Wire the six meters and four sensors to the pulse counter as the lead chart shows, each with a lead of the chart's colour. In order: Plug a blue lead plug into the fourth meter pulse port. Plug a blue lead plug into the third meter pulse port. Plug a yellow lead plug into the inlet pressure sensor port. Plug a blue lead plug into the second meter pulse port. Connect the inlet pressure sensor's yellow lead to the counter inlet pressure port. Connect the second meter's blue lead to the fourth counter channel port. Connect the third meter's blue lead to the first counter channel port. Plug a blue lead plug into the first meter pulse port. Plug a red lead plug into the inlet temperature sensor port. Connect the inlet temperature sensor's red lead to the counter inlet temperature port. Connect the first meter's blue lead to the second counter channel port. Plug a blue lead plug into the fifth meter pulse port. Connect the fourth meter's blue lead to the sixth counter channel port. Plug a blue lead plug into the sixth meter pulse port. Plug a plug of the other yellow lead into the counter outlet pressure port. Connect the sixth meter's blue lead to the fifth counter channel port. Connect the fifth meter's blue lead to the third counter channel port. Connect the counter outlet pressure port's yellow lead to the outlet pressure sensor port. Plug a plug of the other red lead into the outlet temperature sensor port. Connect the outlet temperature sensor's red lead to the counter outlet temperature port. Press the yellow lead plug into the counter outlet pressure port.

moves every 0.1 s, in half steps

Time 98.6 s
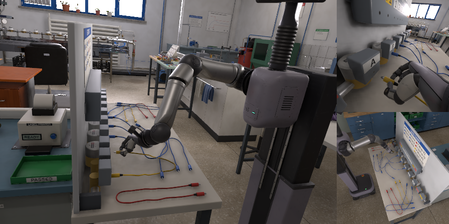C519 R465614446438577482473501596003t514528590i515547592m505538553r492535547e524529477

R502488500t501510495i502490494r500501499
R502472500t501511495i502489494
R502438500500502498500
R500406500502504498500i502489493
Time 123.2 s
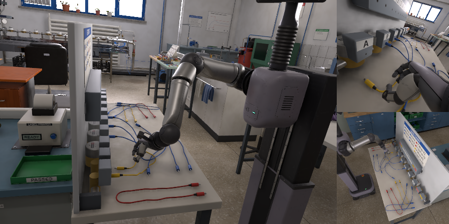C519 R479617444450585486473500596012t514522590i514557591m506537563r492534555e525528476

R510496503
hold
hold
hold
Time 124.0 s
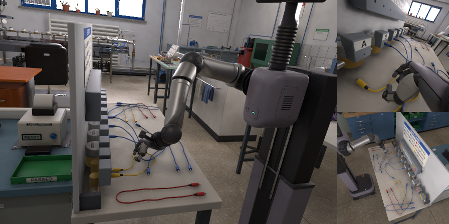C519 R479617444450585486473500596012t514522590i514557591m506537563r492534555e525527476

hold
hold
hold
hold
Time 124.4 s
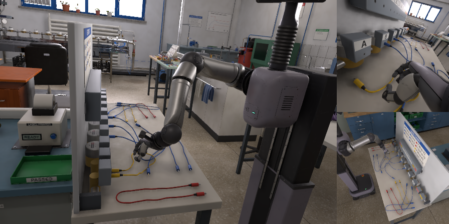C519 R479617444450585486473500596012t514522590i514557591m506537563r492534555e525527476

hold
hold
hold
hold
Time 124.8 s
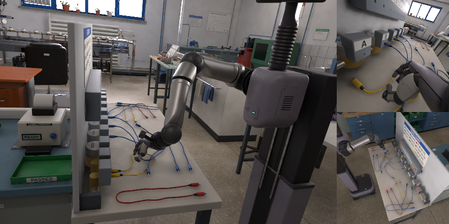C519 R479617444450585486473500596012t514522590i514557591m506537563r492534555e525527476

hold
hold
hold
hold
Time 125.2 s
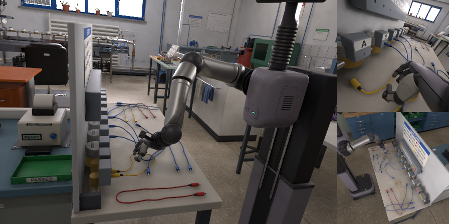C519 R479617444450585486473500596012t514522590i514557591m506537563r492534555e525527476

hold
hold
R498500496
R487502489
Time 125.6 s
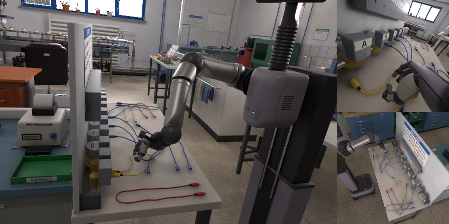C519 R479617444450585486473500596012t514522590i514557591m506537563r492534555e525527476

R468504472
R447508458500498502500
R434510448500496502500
R434514448
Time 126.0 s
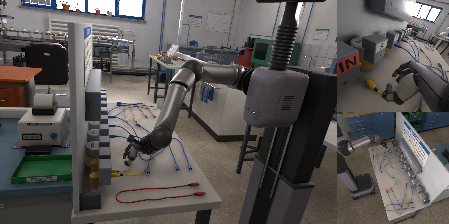C519 R471618438449585486473500596012t514522590i514557591m506537563r492534555e526534472

R451524459
R470534474
R487534489
R496526496t500503500i500496500
